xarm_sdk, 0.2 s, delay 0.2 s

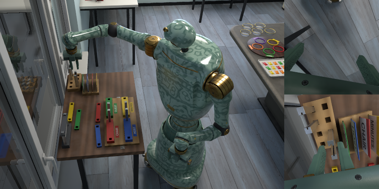R 433 -607 935, 0 1 -100, -82 57 1, 26. L 317 233 685, 0 0 -100, -18 98 0, 110. Base. Camera 1097 776 2029, -50 -55 -67, -75 66 2
right.set_servo_cartesian([432.6, -607.5, 935.3, 179.6, 0.1, -124.7])
right.set_gripper_position(197)
left.set_servo_cartesian([317.4, 233.3, 685.3, 179.8, 0.1, -169.7])
left.set_gripper_position(850)
base.move(0.0, 0.0, 0.0)

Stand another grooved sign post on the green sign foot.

right.set_servo_cartesian([433.8, -608.0, 929.7, 180.0, -0.1, -124.7])
left.set_servo_cartesian([317.4, 233.5, 685.1, 179.8, 0.1, -169.7])
